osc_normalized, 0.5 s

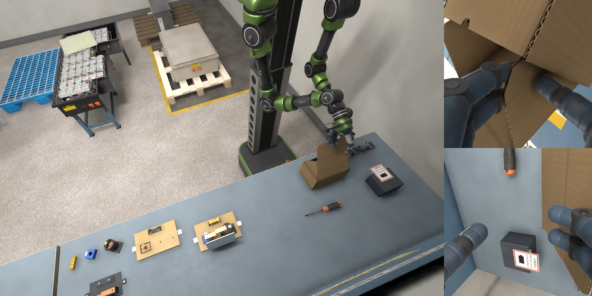R 595 -48 319, 42 -3 -91, -91 4 -42, 53, tips 0 -36 146, 12 34 147, -12 34 146. L 536 59 133, 51 -81 -28, 73 58 -35, 10, tips 0 24 144, 12 -4 145, -12 -2 145. Base. Camera 956 -722 1196, -56 17 -82, 38 92 -7

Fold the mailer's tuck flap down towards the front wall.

[-0.240, 0.008, -0.166, 0.000, 0.000, 0.000, 0.15, 0.000, 0.000, 0.000, 0.000, 0.000, 0.000, 0.000, 0.000, 0.000, 0.000, 0.000, 0.000, 0.000, 0.000, 0.000, 1.00, 0.000, 0.000, 0.000, 0.000, 0.000, 0.000, 0.000, 0.000, 0.000, 0.000, 0.000, 0.000]
